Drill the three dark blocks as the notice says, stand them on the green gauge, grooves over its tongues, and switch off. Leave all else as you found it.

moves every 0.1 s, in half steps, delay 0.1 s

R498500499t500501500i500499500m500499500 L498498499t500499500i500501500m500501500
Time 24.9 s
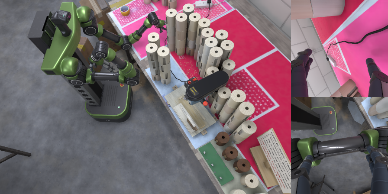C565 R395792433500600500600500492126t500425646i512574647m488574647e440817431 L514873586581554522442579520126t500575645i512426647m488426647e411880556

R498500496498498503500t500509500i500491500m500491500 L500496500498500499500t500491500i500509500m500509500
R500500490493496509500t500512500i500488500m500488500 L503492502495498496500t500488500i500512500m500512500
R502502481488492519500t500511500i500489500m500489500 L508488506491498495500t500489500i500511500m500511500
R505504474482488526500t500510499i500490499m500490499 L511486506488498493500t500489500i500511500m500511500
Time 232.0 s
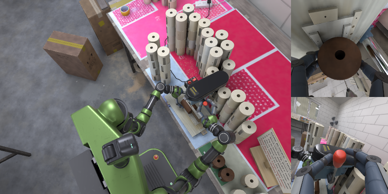C565 R555799369492500600589454508025t500479644i512520646m488521645e521834263 L535878402562561450579457545074t500545645i512454647m488454646e445842347

Rt500496502i500503501m500502501
hold
hold
Rm500502501
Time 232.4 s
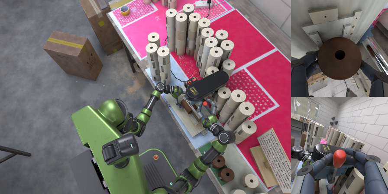C565 R555799369492500600589455507028t500477645i512521646m488522646e521834263 L535878402562561450579457545074t500545645i512454647m488454646e445842347

hold
hold
hold
hold
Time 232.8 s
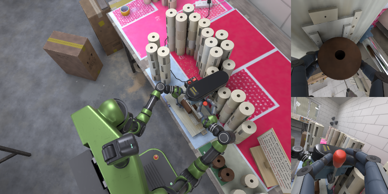C565 R555799369492500600589455507030t500476646i512522646m488523647e521834263 L535878402562561450579457545074t500545645i512454647m488454646e445842347

hold
hold
hold
hold
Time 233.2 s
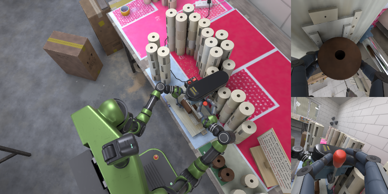C565 R555799369492500600589455507030t500476646i512522646m488523647e521834263 L535878402562561450579457545074t500545645i512454647m488454646e445842347

hold
hold
hold
hold
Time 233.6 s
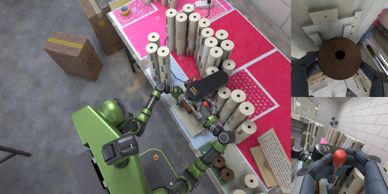C565 R555799369492500600589455507030t500476646i512522646m488523647e521834263 L535878402562561450579457545074t500545645i512454647m488454646e445842347

hold
hold
hold
hold
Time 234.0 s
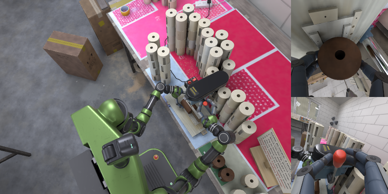C565 R555799369492500600589455507030t500476646i512522646m488523647e521834263 L535878402562561450579457545074t500545645i512454647m488454646e445842347

hold
hold
hold
hold
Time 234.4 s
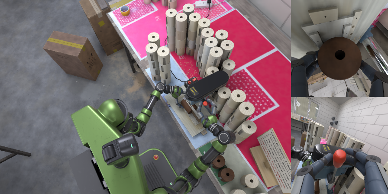C565 R555799369492500600589455507030t500476646i512522646m488523647e521834263 L535878402562561450579457545074t500545645i512454647m488454646e445842347

hold
hold
hold
hold
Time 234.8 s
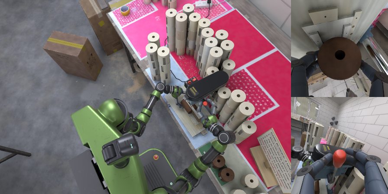C565 R555799369492500600589455507030t500476646i512522646m488523647e521834263 L535878402562561450579457545074t500545645i512454647m488454646e445842347

hold
hold
hold
hold
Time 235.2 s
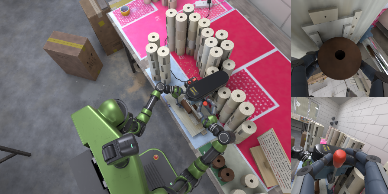C565 R555799369492500600589455507030t500476646i512522646m488523647e521834263 L535878402562561450579457545074t500545645i512454647m488454646e445842347

hold
hold
hold
hold
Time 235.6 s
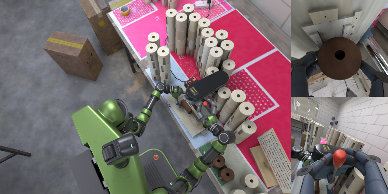C565 R555799369492500600589455507030t500476646i512522646m488523647e521834263 L535878402562561450579457545074t500545645i512454647m488454646e445842347

hold
hold
hold
hold
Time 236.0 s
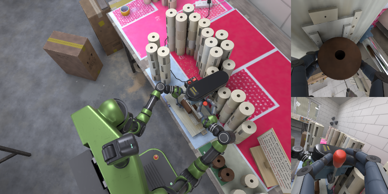C565 R555799369492500600589455507030t500476646i512522646m488523647e521834263 L535878402562561450579457545074t500545645i512454647m488454646e445842347

hold
hold
hold
hold
